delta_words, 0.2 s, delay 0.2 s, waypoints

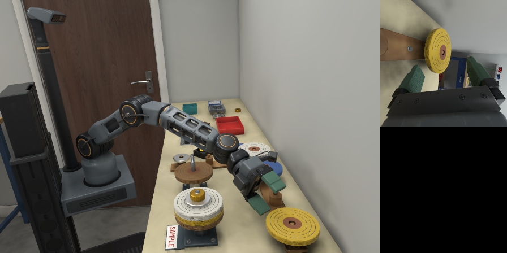R 173 447 626, 51 44 -74, 25 -90 -36, 93. Base. Camera 535, -3 35 94, 100 8 0

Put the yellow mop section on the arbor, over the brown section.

R right 10 down 8 near 13 tipaway 0 B500500500
